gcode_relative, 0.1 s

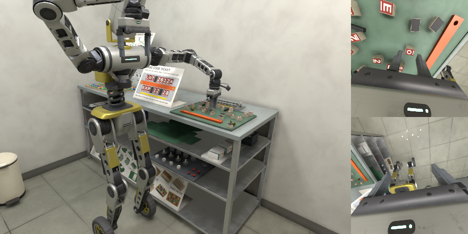R 365 -173 1267, 0 0 -100, 0 -100 0, 110. L 346 453 914, 0 0 -100, 10 -100 0, 37. Base. Camera 1060 -731 1326, -62 71 -34, 75 66 2

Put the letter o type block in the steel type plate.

T2 G91 G1 X0.4 Y0.3 Z-0.3
